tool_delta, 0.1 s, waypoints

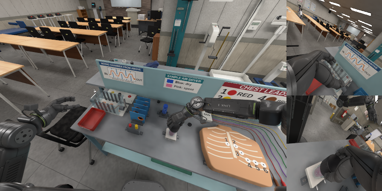R 197 561 291, 0 100 0, -98 0 -21, 48, tips 16 11 104, 17 72 105, 2 71 105, -10 65 102, -23 67 92. L -326 348 302, 67 40 62, 71 -10 -70, 55, tips 13 -6 105, 20 -73 105, 5 -74 105, -8 -34 56, -18 -33 50. Base. Camera 692, 0 71 71, 100 0 0

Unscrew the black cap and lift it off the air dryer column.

R500501499500500410486t499531491i500480497m502489498r500501500l500500500 L499524571485492505501t500500500i500500500m500500501r500499500l501500500 B500500500
